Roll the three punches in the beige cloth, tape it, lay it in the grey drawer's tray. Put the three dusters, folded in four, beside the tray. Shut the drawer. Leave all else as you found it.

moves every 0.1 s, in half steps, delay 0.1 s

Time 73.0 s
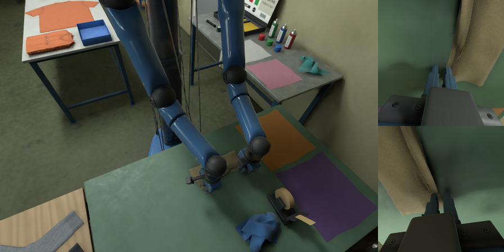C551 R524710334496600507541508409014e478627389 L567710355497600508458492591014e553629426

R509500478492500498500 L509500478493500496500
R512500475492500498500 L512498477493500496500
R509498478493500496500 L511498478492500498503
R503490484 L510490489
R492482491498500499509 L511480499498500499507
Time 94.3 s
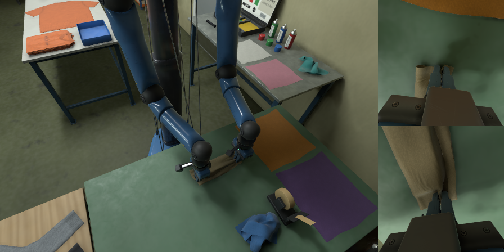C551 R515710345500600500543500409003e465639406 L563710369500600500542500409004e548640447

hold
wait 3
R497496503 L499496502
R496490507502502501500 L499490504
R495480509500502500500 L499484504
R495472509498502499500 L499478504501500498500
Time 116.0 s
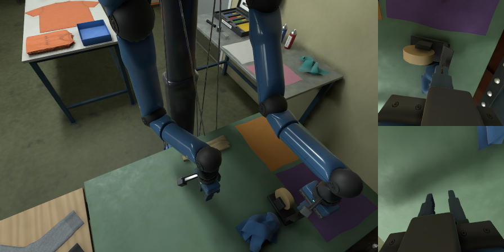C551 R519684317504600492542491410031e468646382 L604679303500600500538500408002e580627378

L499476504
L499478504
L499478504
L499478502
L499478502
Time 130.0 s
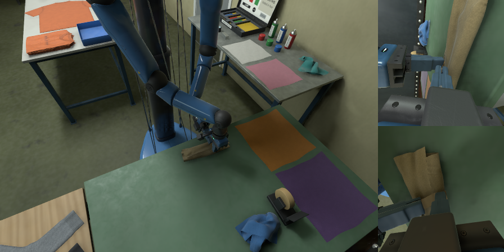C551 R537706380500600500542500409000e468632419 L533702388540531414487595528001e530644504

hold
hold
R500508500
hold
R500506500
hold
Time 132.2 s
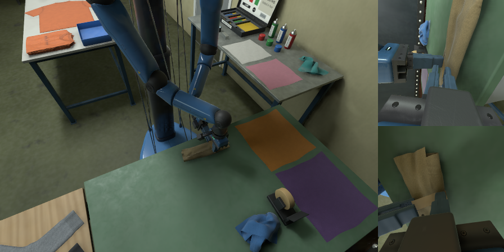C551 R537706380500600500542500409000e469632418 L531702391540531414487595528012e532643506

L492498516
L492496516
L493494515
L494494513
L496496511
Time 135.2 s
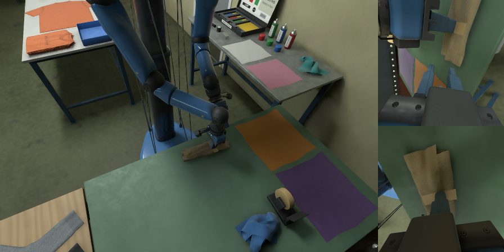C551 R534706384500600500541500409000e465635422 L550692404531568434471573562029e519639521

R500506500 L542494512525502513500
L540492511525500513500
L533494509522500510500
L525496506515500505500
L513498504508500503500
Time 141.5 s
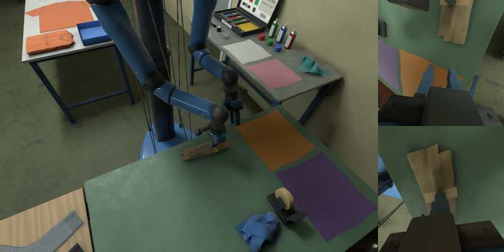C551 R534705384499600500542500409000e465635422 L563690408521586454464550578029e515643507

R510500476
R509504480
R507508485
R505510491
R501512496
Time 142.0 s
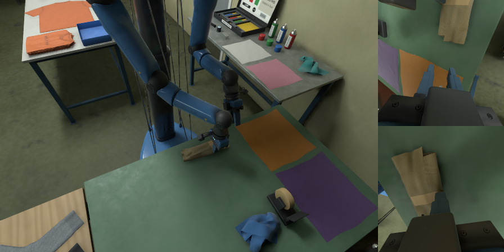C551 R537706378500600500542500409000e470631417 L563690408521586454464550578029e515643507

R501512498
R499514496
R500516494
R500520494
R500522494
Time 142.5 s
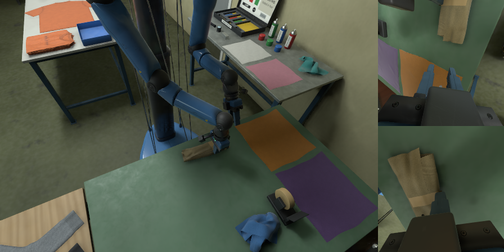C551 R538706377500600500542500409000e471630416 L562689409521586454464551578029e515643507

R499526497
R497528501502500501500
R499520504
R498506506
R495504509
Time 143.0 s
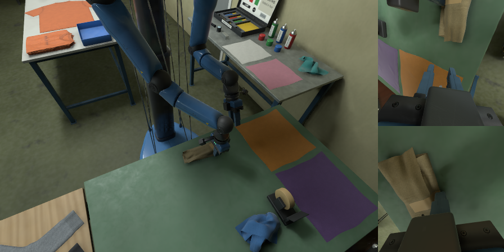C551 R538710376499600501542501409000e473629415 L563690408521586454464550579029e515643507

hold
hold
hold
hold
hold
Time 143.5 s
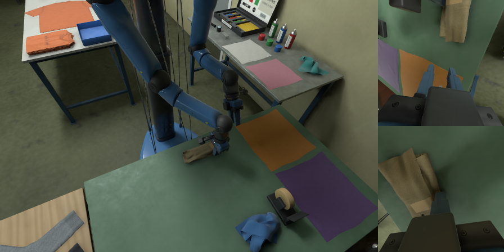C551 R538710377500600500542501409000e472629416 L563690408521586454464550578029e515643507

R499496496
R501486490498502499500
R501468490
R496456492501500498510
R481462487501500498507
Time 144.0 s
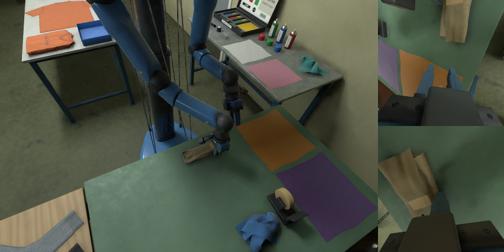C551 R538707376500600500541500409000e471630416 L563690408521586454464550579029e515643507

R468474481500500500509
R461480478
R460482476500500500509
R460484476
R458484473499500502505
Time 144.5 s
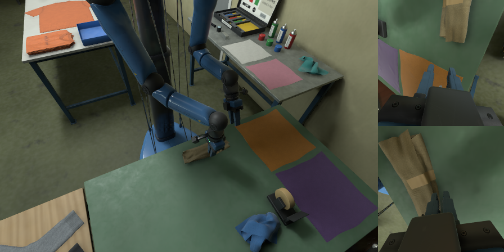C551 R530699371501600500541500409014e464634416 L563690408521586454464550578029e515643507

R458486475
R460484476500500500504
R458484475
R458484475500500500505
R460484476
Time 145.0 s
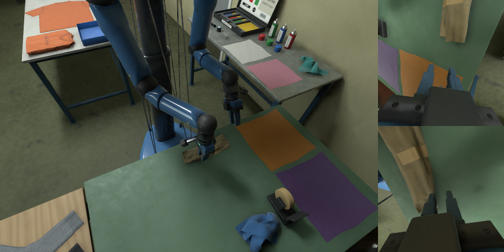C551 R518695364501600500541500409023e457636416 L563690408521586454464550578029e515643507

R460486476
R466488480
R477490486
hold
R496498499499500502503
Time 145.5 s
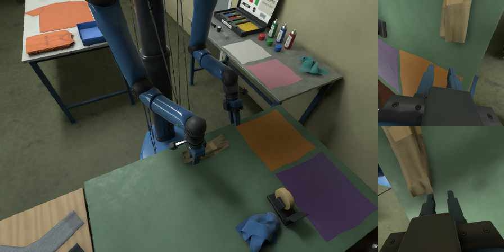C551 R509691358501600500541500409028e453638415 L563690408521586454464550578029e515643507

hold
R500500500500500500500
hold
hold
hold
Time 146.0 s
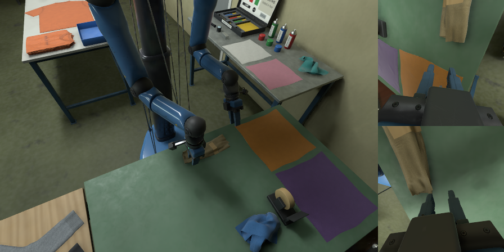C551 R508691358500600500541500409031e453638415 L563690408521586454464550578029e515643507

hold
hold
hold
hold
hold
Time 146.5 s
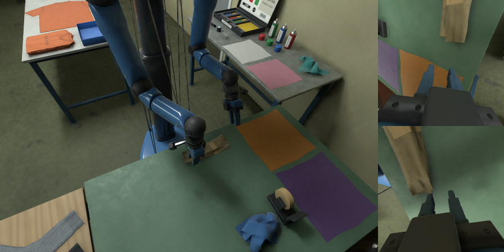C551 R508691358500600500541500409031e453638415 L563690408521586454464550578029e515643507

hold
hold
hold
hold
hold
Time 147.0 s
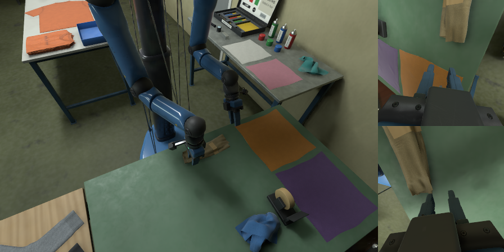C551 R508691358500600500541500409031e453638415 L563690408521586454464550578029e515643507

hold
hold
hold
hold
hold
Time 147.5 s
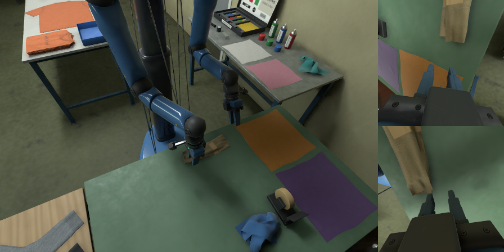C551 R508691358500600500541500409031e453638415 L563690408521586454464550578029e515643507

hold
hold
hold
hold
hold
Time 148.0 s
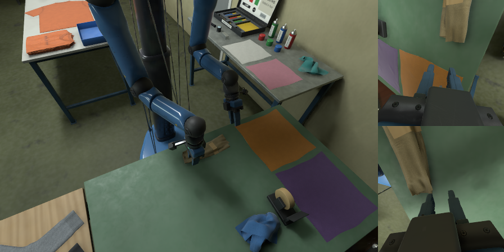C551 R508691358500600500541500409031e453638415 L563690408521586454464550578029e515643507

hold
hold
hold
hold
hold
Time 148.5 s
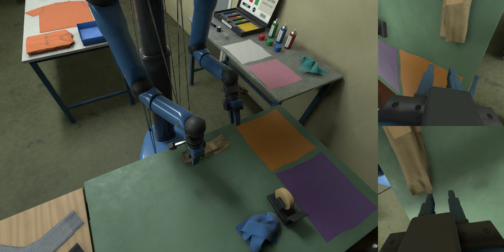C551 R508691358500600500541500409031e453638415 L563690408521586454464550578029e515643507

hold
hold
hold
hold
hold
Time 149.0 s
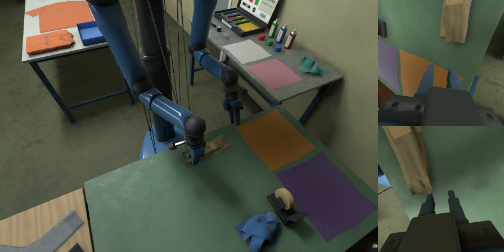C551 R508691358500600500541500409031e453638415 L563690408521586454464550578029e515643507

hold
hold
hold
hold
hold
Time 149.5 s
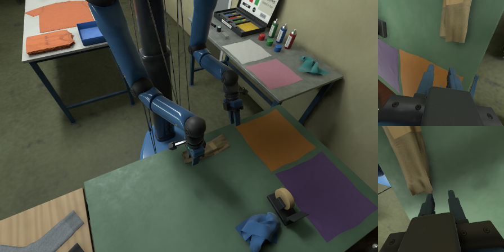C551 R508691358500600500541500409031e453638415 L563690408521586454464550578029e515643507

hold
hold
hold
hold
hold
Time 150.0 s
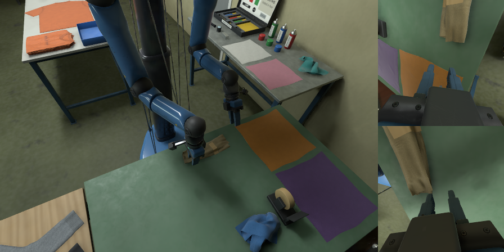C551 R508691358500600500541500409031e453638415 L563690408521586454464550578029e515643507

hold
B497501500
B489506500
B477511500
B466517500
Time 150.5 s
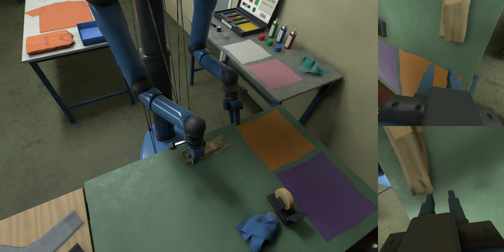C551 R508692359500600500541500409031e453638417 L563690409521587454464550579029e515643509

B458520500
B454522500
B455521500
B461519499
B470515499
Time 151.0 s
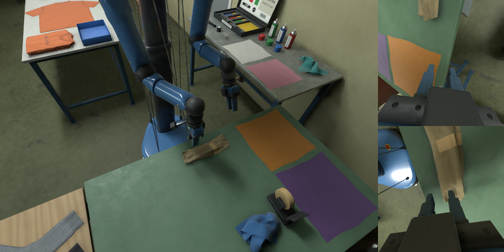C551 R509691385500600499541499409031e453638442 L563689436521586454464551578029e516643533

B480510500
B492504500
hold
hold
hold
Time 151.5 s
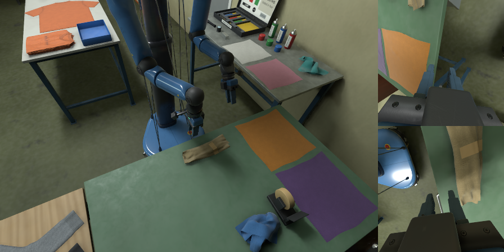C551 R509691396500600499541499409031e454638453 L563690446521586454464551578029e516643544

hold
hold
hold
hold
hold
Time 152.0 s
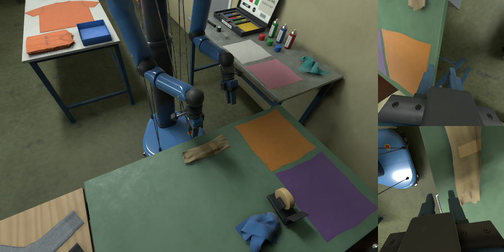C551 R509691395500600500541500409031e454638452 L563690445521586454464551578029e516643544

hold
hold
hold
R497498503
R484500503494500498500 L499498496504500501500
